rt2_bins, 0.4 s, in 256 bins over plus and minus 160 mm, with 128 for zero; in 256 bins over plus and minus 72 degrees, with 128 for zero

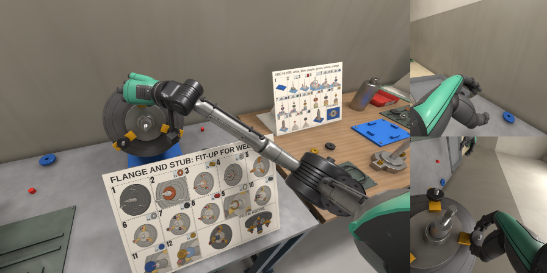R 612 9 302, 90 2 -43, 10 96 25, 31, tips 17 25 124, 24 70 125, 6 72 125, -10 43 56, -22 42 51. L 534 501 164, 83 -24 -51, -47 -80 -38, 52, tips 16 -13 124, 24 -80 125, 6 -81 125, -10 -40 66, -21 -39 60. Base. Head -18 40. Camera 92 -27 565, 71 -24 -66, -31 -95 1

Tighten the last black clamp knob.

0 128 127 128 131 128 126 211 128 123 130 128 131 129 128 132 130 128 128 128 127 129 127 128 128 128 128 128 128 116 128 128 128 128 128 128 128 128 128 128 128 128 128 128 128 128 128 128 128 128
